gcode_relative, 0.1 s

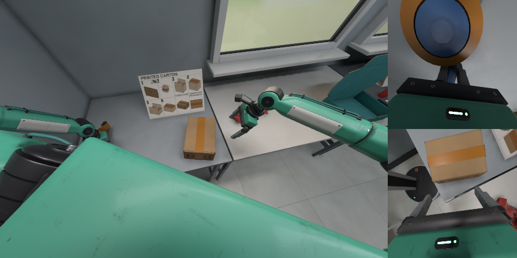R 526 -22 1048, -11 41 -91, 96 27 1, 110. L 241 629 863, -6 1 -100, 77 -64 -5, 22. Base. Camera 121 28 1565, 52 20 -83, 36 -93 0

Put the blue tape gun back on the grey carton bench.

T1 G91 G1 X0.0 Y0.0 Z0.0 A0.0 B0.0 C0.0 S110.0
T2 G91 G1 X-7.0 Y6.6 Z-8.2 A-0.4 B-0.9 C-2.0 S0.3
